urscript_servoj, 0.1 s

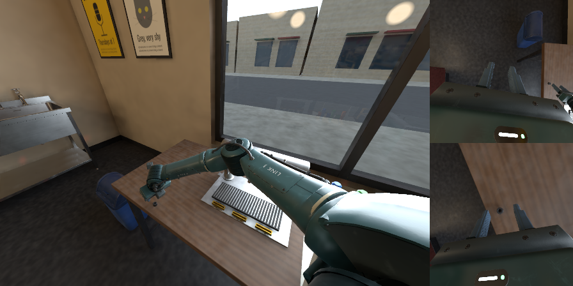R joints 81 9 -111 61 -111 44 49, 632 -24 74, 46 15 -88, 31 -95 1, 51. L joints 115 73 -95 108 -104 86 53, 499 402 385, 51 19 -84, 33 -94 -1, 32. Torso joints 417. Base. Head -29 30. Camera 108 -44 609, 75 -42 -51, -49 -87 0
servoj([1.4155, 0.1644, -1.9419, 1.0701, -1.9306, 0.7700, 0.8487]) # right
rq_move(137) # right
servoj([2.0070, 1.2735, -1.6637, 1.8910, -1.8182, 1.5052, 0.9322]) # left
rq_move(182) # left
set_torso([0.417])
set_base([0.000, 0.000, 0.0000])
set_head([-0.5148, 0.5307])

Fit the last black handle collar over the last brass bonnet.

servoj([1.3498, 0.0979, -1.9370, 0.9444, -1.9234, 0.7202, 0.7904]) # right
servoj([2.0079, 1.2733, -1.6632, 1.8912, -1.8174, 1.5057, 0.9322]) # left
set_base([0.000, 0.000, -0.0002])
